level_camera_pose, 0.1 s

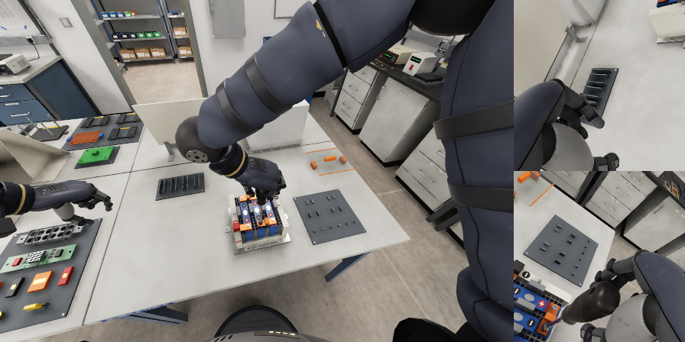R 12 373 269, 0 100 3, 98 -1 18, 34, tips 15 24 124, 25 75 125, 6 69 125, -10 43 57, -22 42 51. L -417 432 238, 0 100 0, -53 0 -85, 19, tips 15 -23 125, 16 -70 125, 6 -43 74, -10 -40 66, -21 -39 59. Base. Camera 674, 0 74 67, 100 0 0
R503593317500600503598499518034t500500500i500500500m500500500r500500500l500500500 L396608310500600500447500415019t500500500i500500500m500500500r500500500l500500500 B500500500

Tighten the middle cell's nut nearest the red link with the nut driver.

R503593317498600503578500563044t500494500i499501500m500507500r500498507l501498505 Lm500499500
